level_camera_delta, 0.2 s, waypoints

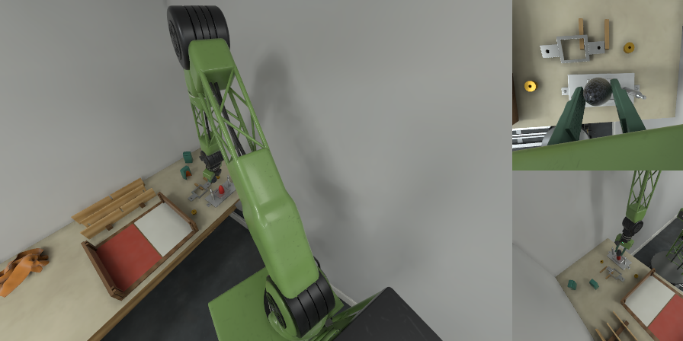R -254 734 717, -23 93 30, 42 -18 89, 40. Camera 882, 0 68 73, 100 0 0

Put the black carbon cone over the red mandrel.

R528516506495520513494
